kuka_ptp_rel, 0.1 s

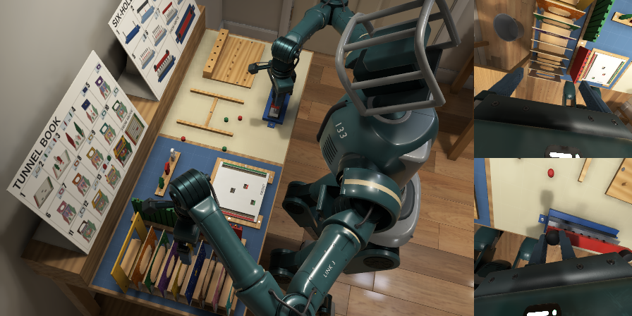R joints 65 61 -65 138 -96 100 -136, 307 -214 902, 0 1 -100, 49 -87 -1, 24. L joints 110 72 -82 105 -75 115 -143, 384 372 1084, -1 0 -100, 0 -100 0, 110. Torso joints 345. Base. Camera 223 770 2067, 11 -53 -84, -97 -26 4

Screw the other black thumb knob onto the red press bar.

R: PTP_REL {A1 -0.56, A2 0.21, A3 0.56, A4 0.20, A5 -0.27, A6 -0.14, A7 11.92}
R: GRIP(0.0)
